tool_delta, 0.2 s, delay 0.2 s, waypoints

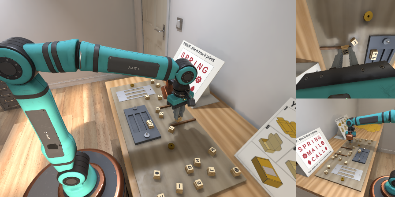R 129 502 557, 0 100 0, -86 0 -51, 19. Camera 1419, -1 58 81, 100 2 0

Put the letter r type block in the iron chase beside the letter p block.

R406589509500499520494
